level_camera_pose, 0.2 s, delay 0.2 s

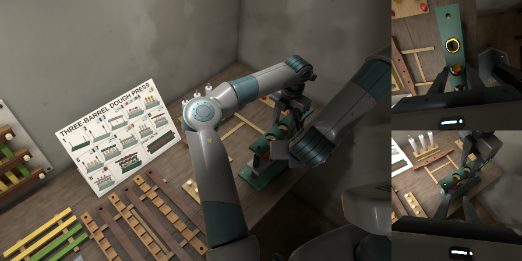R 223 716 533, 3 82 56, 100 0 -5, 39. L 269 803 711, 0 100 0, 67 0 -74, 54. Base. Camera 997, -5 75 66, 100 6 0
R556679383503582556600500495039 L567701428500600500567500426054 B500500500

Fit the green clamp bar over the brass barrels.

L567704428500600500567500425043
